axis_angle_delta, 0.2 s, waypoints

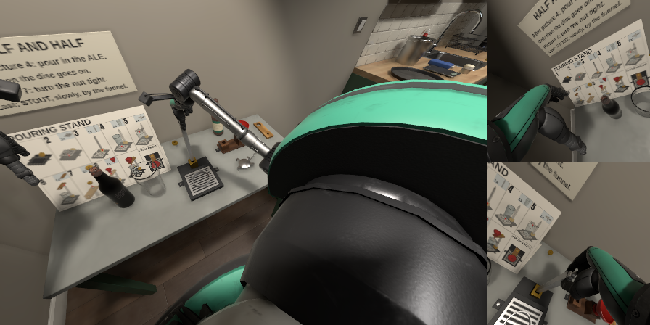R 572 -319 244, 5 0 -100, 95 -32 4, 2, tips 15 34 124, 16 58 125, 7 45 62, -10 43 56, -22 42 51. L 584 63 331, 0 0 -100, -100 0 0, 96, tips 15 12 123, 21 -106 124, 4 -106 125, -13 -107 122, -28 -104 102. Base. Head -50 47. Camera 73 -62 626, 40 -53 -75, -77 -64 4

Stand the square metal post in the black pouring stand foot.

right position: 0.1 0.0 -0.2; rotation: -0.18 -0.95 -0.24 0.1; gripper: 0.0; thumb: 0.6 3.5 -1.7; index: 0.7 -3.5 -2.0; ring: 0.0 0.0 0.0; little: 0.0 0.0 0.0
left position: 0.0 0.0 0.0
head: 0.1 -0.1
